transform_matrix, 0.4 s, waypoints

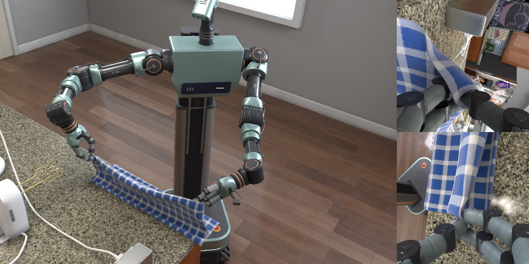R 413 -514 1048, -3 40 -92, 80 -54 -26, 0, tips 0 -4 144, 12 9 145, -12 4 148. L 726 -135 1055, 30 -92 -26, 28 -18 94, 0, tips 0 4 145, 12 -5 148, -12 -4 147. Camera 1742 -362 2061, -81 17 -56, 17 98 6
right matrix: 0.605 0.796 -0.034 0.413 0.739 -0.545 0.396 -0.514 0.297 -0.265 -0.917 1.048; gripper: 0.000; thumb: 0.000 -0.004 0.144; index: 0.012 0.009 0.145; middle: -0.012 0.004 0.148
left matrix: 0.912 0.284 0.298 0.726 0.354 -0.175 -0.919 -0.135 -0.209 0.943 -0.260 1.055; gripper: 0.000; thumb: 0.000 0.004 0.145; index: 0.012 -0.005 0.148; middle: -0.012 -0.004 0.147

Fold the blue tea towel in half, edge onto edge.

right matrix: 0.578 0.813 0.064 0.437 0.760 -0.566 0.319 -0.538 0.295 -0.135 -0.946 1.072; thumb: 0.000 0.005 0.140; index: 0.012 0.006 0.144; middle: -0.012 -0.007 0.142
left matrix: 0.857 0.352 0.376 0.749 0.430 -0.085 -0.899 -0.157 -0.284 0.932 -0.224 1.085; thumb: 0.000 -0.009 0.139; index: 0.012 0.008 0.142; middle: -0.012 0.007 0.142
